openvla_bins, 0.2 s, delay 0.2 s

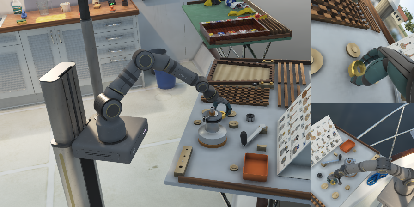R 336 52 1860, 7 88 48, 98 -14 12, 41, tips 13 13 105, 18 67 105, 3 66 106. Base. Camera 1003, -8 -87 -48

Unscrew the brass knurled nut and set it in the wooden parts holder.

128 128 128 128 128 128 83 128 128 128 128 128 128 128 128 128 128 128 128
